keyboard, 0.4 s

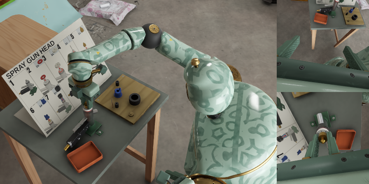R -186 972 794, 0 100 0, 78 0 -62, 21. L 41 809 382, -47 65 60, 79 1 62, 110. Base. Camera 1125, 0 75 66, 100 -1 0

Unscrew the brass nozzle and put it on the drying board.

R> d1 s1 q48 x13
